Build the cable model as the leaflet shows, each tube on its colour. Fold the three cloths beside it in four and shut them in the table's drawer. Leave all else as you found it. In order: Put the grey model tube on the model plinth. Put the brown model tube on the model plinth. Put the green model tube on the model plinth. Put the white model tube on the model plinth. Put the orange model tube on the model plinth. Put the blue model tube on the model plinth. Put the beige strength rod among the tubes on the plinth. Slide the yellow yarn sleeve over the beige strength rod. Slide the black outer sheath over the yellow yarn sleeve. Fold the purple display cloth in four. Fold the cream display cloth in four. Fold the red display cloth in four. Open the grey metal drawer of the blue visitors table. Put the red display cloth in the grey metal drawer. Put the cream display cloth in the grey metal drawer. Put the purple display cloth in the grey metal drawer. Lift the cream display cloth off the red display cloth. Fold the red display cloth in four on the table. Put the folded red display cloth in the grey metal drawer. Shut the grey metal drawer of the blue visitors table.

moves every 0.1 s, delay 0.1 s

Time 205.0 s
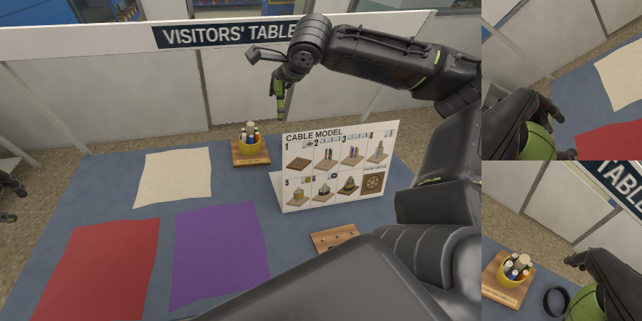C550 R529575367500600500492500600096t515479618i521611622m504615621r488616617l472610598e603538310 L390578290500600500537500407025t515481624i515426626m507457574r490459566l479461560e368553200 E478550

R518498478500484500500i500504497l499503497
R517497478500483500500i500504497
R516497479499484500500i500504497
R515497481499486500500i500504497
R513498484500488500500i500504497
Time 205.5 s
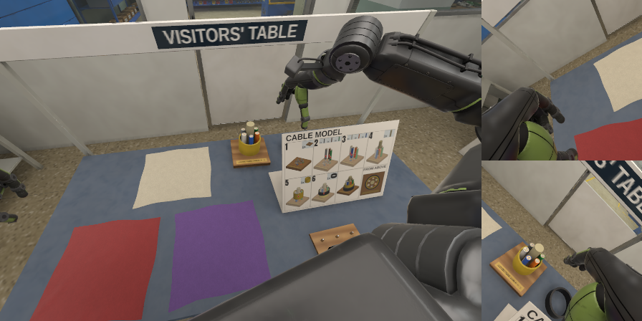C550 R538574356500600500463500593096t515479618i521611622m504615621r488616617l472610598e614545298 L390578290500600500537500407025t515481624i515426626m507457574r490459566l479461560e368553200 E478550

R510499486500490500500i500504497
R508498489500492500500i500504497
R507498492499494500500i500504497
R504499495i501503497
R502499497500499500500
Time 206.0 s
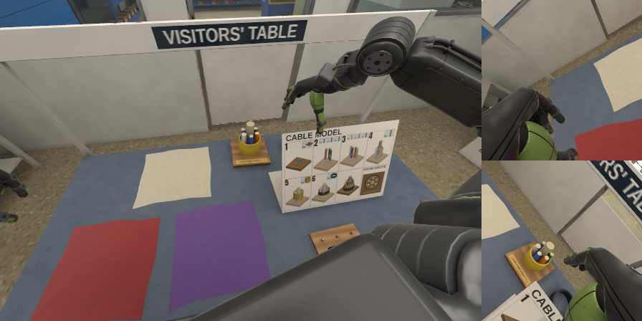C550 R542574350500600500449500586096t515479618i521612622m504615621r488616617l472610598e618548292 L390578290500600500537500407025t515481624i515426626m507457574r490459566l479461560e368553201 E478550

hold
hold
Ri500501500
hold
hold
R500499499
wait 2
Li500499500
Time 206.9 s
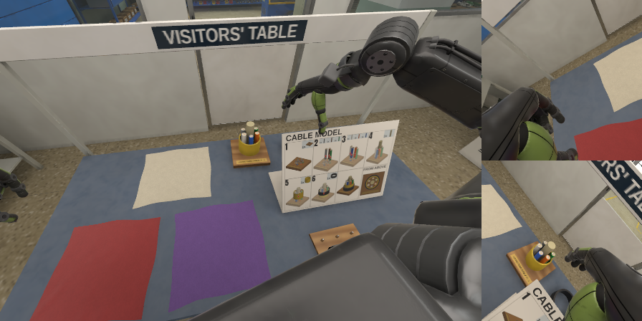C550 R542574350500600500448500586096t515479618i521615619m504615621r488616617l472610598e618548292 L390578290500600500537500407025t515481624i515425626m507457574r490459566l479461560e368553201 E478550

Lt500507501i500491500m499499505r500501501
Lt499525500i501477498m498487524r499499515l500501505
Lt499539494i503459490m497454540r497476541l499494529
Lt500543485i506455482m498423529r495434545l494461545
Lt501532483i505468484m499425509r498413521l490420523
Lt500519486i503484489r500432498l490423499
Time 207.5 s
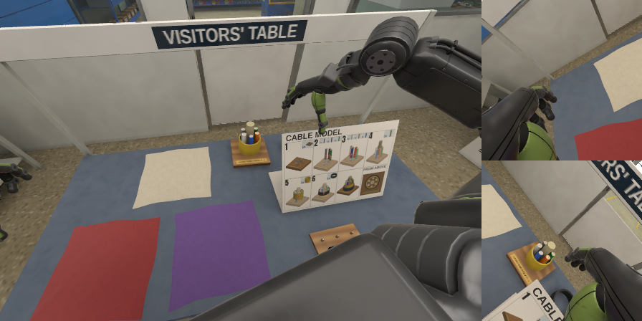C550 R542574350500600500448500586096t515479618i521615619m504615621r488616617l472610598e618548292 L390579290500600500537500407096t514524617i519380614m503400617r486421615l475443600e368553200 E478550

Lt501508493i501495496l496451479
Lt500503497r501490495l500484486
Ll501494493
Lt500500499 B500499495
B501497486
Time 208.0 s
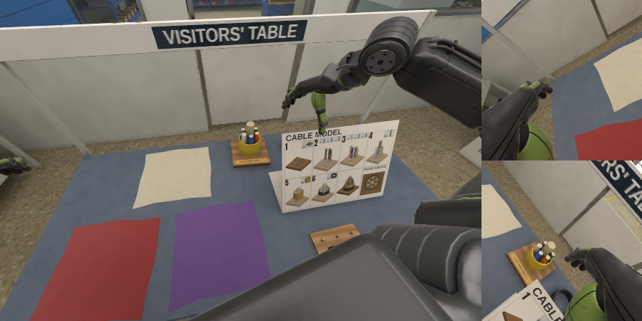C550 R542574350500600500448500586096t515479618i521615619m504615621r488616617l472610598e618548292 L390578290500600500537500407096t515536607i521370607m504370609r487369605l469376584e368553200 E478550

B502494475
R501500500 B503491465
B504489455
R502500500 B505487447
B505485439
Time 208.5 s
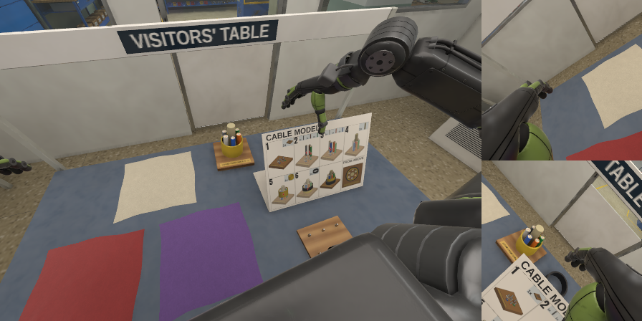C550 R542574350500600500448500586096t515479618i521615619m504615621r488616617l472610598e618548292 L390579290500600500537500407096t515536606i521370607m504370609r487369605l469375584e368553201 E478550

B505483432
B505482428
B506481424
B506480420
B506480419
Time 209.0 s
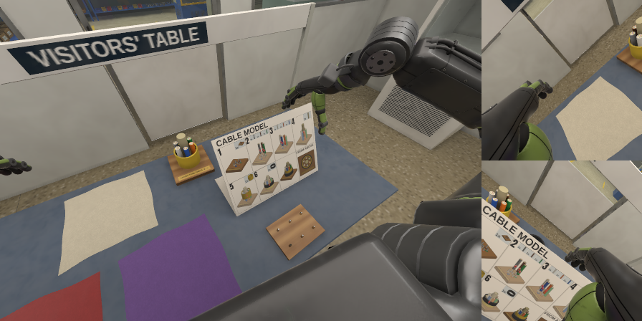C550 R542574350500600500448500586096t515479618i521615619m504615621r488616617l472610598e618548292 L390579290500600500537500407096t515536606i521370607m504370609r487369605l469375584e368553200 E478550

B505480419
B505481421
B506481422
B506482426
B505483433
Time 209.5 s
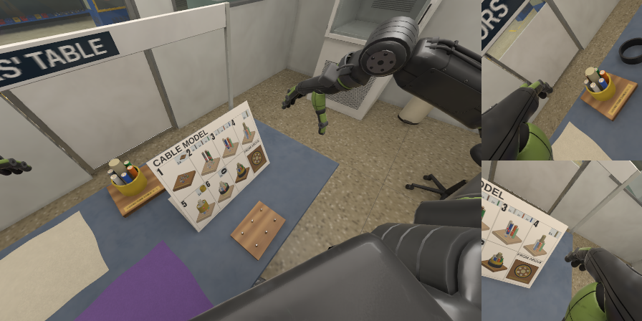C550 R542574350500600500448500586096t515479618i521615619m504615621r488616617l472610598e618548292 L390578290500600500537500407096t515536606i521370607m504370609r487369605l469375584e368553200 E478550

B504485439
B504487446
B504490456
B503492465
B502494474
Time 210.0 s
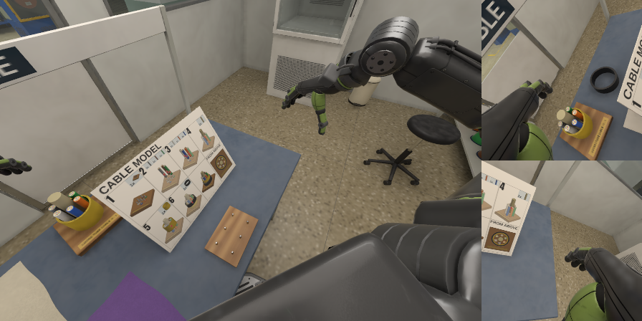C550 R542574350500600500448500586096t515479618i521615619m504615621r488616617l472610598e618548291 L390578290500600500537500407096t515536606i521370607m504370609r487369605l469375584e367553200 E478550

B501496484
hold
hold
hold
hold
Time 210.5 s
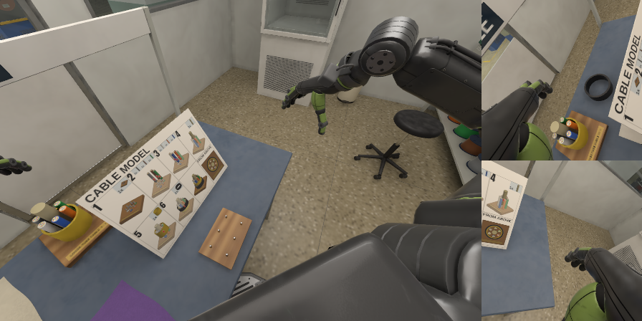C550 R542574350500600500448500586096t515479618i521615619m504615621r488616617l472610598e618548292 L390578290500600500537500407096t515536606i521370607m504370609r487369605l469375584e368553201 E478550

hold
hold
hold
E511499
E535497
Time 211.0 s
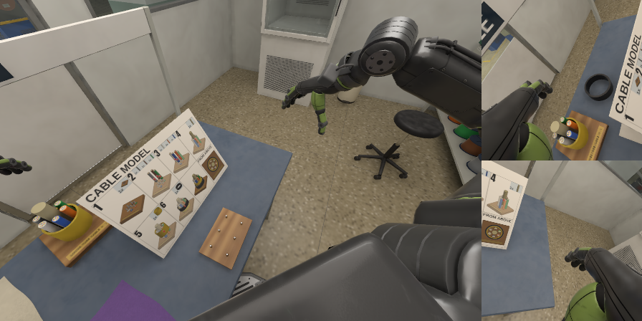C550 R543574350500600500449500586096t515479618i521615619m504615621r488616617l472610598e618548291 L390578291500600500536500407096t515536606i521370607m504370609r487369605l469375584e367553201 E478550

E569493
E601490
E624488
E633488
E626488
